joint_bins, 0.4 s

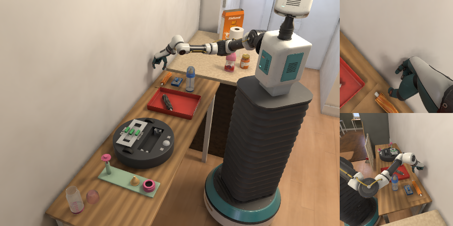R joints 8 57 94 38 -61 29, 490 -556 160, 10 -2 -99, 93 -37 10, 28, tips 15 17 124, 15 77 125, 6 44 74, -10 40 66, -21 39 60. Torso joints 424. Base. Camera 937 1092 1126, -24 -74 -62, -95 30 1

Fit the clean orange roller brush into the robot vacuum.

89 146 113 124 148 175 76 128 128 128 128 128 128 128 128 128 128 128 128 128 128 128 128 128 128 128
